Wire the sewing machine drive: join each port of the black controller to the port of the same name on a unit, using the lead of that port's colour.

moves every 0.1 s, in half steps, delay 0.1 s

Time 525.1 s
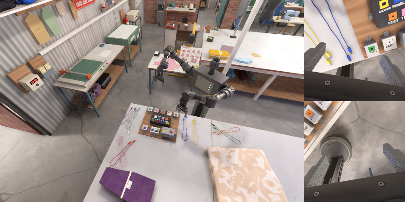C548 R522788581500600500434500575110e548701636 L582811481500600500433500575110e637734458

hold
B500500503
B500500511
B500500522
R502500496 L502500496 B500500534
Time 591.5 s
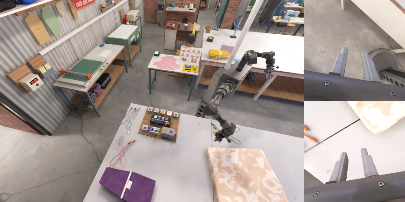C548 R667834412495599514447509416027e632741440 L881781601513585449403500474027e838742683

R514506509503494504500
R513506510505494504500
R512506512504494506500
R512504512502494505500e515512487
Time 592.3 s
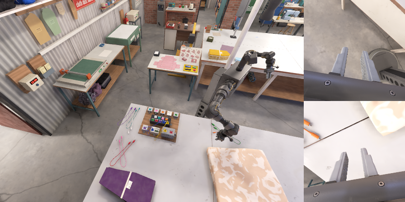C548 R672836416487598517454509412027e637746436 L881781601513585449403500474027e838741683

R509502509502494505500
R511504510502494505500
R514506513504492506500e526492479
R539518534506480516500e568488455
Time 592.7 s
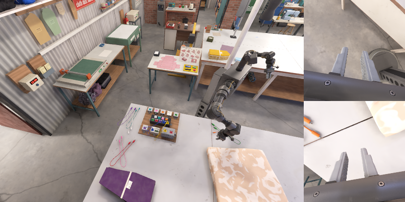C548 R674837418483597518457509410027e641746434 L881781601513585449403500474027e838742683

R572530558508462530500e637494426
R590536576505450540500e698506415
R597538584504446544500e739524430
R595538585498446541500e762536461
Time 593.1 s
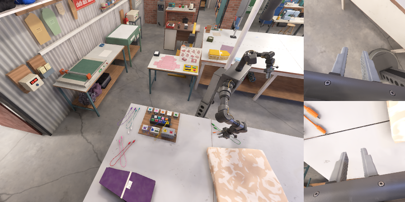C548 R686842427463592515476507403027e664745422 L880781601514585449403500474027e838742683

R589540582495446538500e773550499
R578548574492452531500e757556536
R561566558492462525500e721560561
R542576538494476517500e659560567
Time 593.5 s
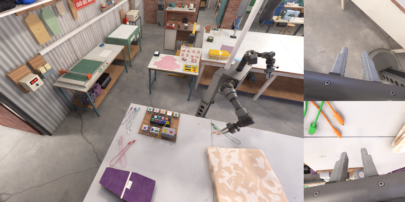C548 R703850443438578494511501401027e715753420 L881781601513585449403500474027e838742683

R523570517497488507500e584550547
R508550506
R500524500
hold
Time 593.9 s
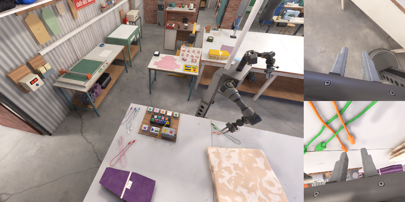C548 R709863448433573485522499402027e737764429 L881782601513585449403499474027e838742683

hold
hold
R502500501
hold
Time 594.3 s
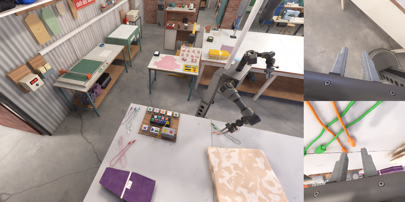C548 R709864448434573485522500402027e736764430 L881781601513585449403500474027e838742683

R499502497
R501502498
hold
R502500501
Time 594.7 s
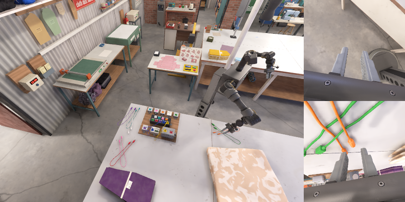C548 R709864448434573485522500402027e736764430 L881781601513585449403500474027e838742683

hold
hold
R487508498502498501500
R475520497
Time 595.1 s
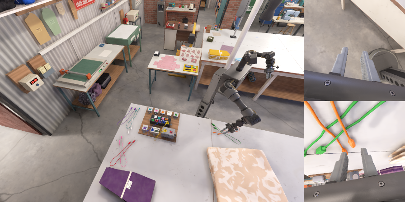C548 R709864448434573485522500402027e737764430 L881781601513585449403499474027e838742683

R464530496500498500500
R464536496500496500500
R474536499
R487530500500498500473
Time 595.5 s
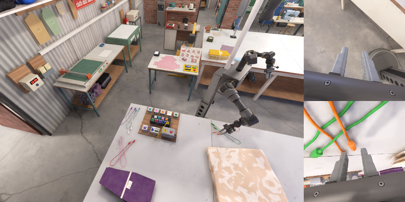C548 R704869447434573484524500403027e733769429 L881781601513585449403499474027e838742683

R497518501
R500508500
hold
hold
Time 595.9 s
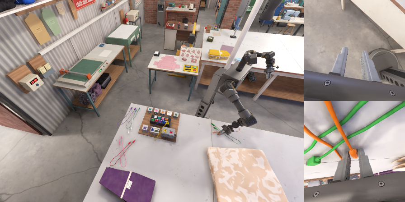C548 R702874447434573484524500403013e733772430 L881781601513585449403499474027e838742683

hold
R500496500
R502478501500502500500
R506452501504504497500
R515422505513516491500e466414460
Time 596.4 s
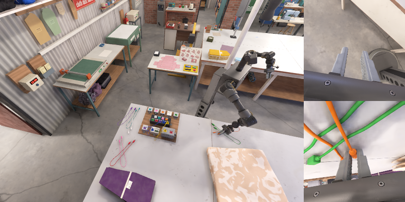C548 R702872447434573484524500403012e732771430 L881781601513585449403499474027e838742683

R523400511524530483500
R533390518535544472500
R541388522542554462500e328386447
R543384516542558454500e289406469
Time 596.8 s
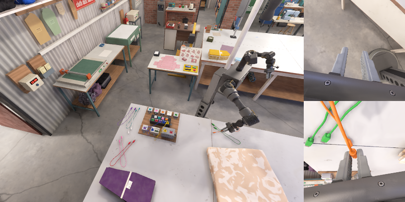C548 R707855449441581505508512401012e719751420 L881781601513585449403499474027e838742683

R543374507536556446500
R538366498531550444500
R538358489526544441500
R533358482520536443500
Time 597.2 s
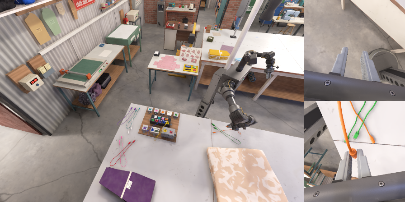C548 R715830451480589541481538409012e678735418 L881781601513585449403500474027e839742683

R527358475515530445500
R517358473508526446500
R510358474503524448500
R500356478496520452500
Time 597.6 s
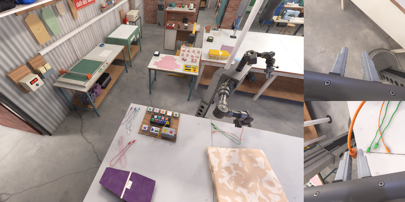C548 R720803447523584550480554418012e646734430 L881781601513585449403499474027e839742683

R492356480491514454500
R485356484487510454500
R483356485484506455500
R477356492479502459500
